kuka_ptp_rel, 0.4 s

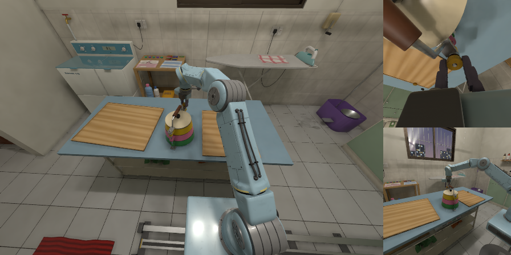R joints -14 49 19 60 -40 87 -135, 658 250 185, 0 0 -100, 63 77 0, 26. Torso joints 469. Base. Camera 19 188 675, 67 3 -74, 4 -100 0

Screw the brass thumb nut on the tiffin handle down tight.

PTP_REL {A1 -4.70, A2 -0.42, A3 -8.63, A4 -0.58, A5 7.05, A6 -0.05, A7 41.62}
GRIP(16.6)
